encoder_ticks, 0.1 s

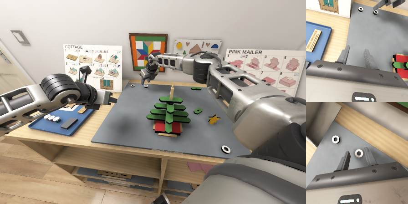R joints 91 34 -102 44 -82 52 2, 696 -334 56, 50 7 -87, 12 -99 0, 43. L joints 81 21 -81 100 -125 61 41, 524 -61 119, 53 -47 -70, -67 -75 0, 44. Torso joints 369. Base. Head -31 39. Camera 113 -44 403, 66 -40 -63, -52 -86 0
3082,2436,883,2545,1119,2643,2073,43,2972,2290,1129,3182,623,2742,2516,44,369,0,0,2048,1694,2496

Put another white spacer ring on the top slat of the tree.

3079,2432,883,2535,1119,2639,2068,43,2972,2290,1129,3181,624,2742,2516,44,369,0,0,2048,1695,2495
